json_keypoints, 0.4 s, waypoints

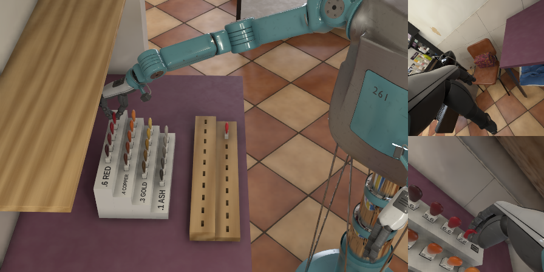R 484 -678 176, 6 -10 -99, 64 -76 11, 5, tips 14 37 124, 24 56 125, 6 58 125. L 373 170 269, 0 0 -100, -100 0 0, 96, tips 15 12 123, 21 -106 124, 4 -106 125. Base. Camera 1169 433 1247, -51 -54 -67, -72 69 0
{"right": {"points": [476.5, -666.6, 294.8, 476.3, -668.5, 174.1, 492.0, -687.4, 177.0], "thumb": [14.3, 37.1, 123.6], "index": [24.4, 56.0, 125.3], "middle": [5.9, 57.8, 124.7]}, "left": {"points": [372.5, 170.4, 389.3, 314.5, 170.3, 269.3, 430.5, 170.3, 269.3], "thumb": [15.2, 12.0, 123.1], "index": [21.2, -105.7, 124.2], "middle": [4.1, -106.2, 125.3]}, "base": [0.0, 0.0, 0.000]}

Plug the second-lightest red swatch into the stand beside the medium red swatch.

{"right": {"points": [474.6, -665.3, 316.1, 471.7, -664.8, 195.2, 491.1, -688.0, 198.4], "thumb": [14.0, 33.6, 123.8], "index": [24.3, 58.5, 125.5], "middle": [5.8, 60.3, 124.9]}, "left": {"points": [373.2, 169.4, 389.5, 315.2, 169.4, 269.5, 431.2, 169.4, 269.5]}, "base": [-0.1, 0.0, 0.000]}
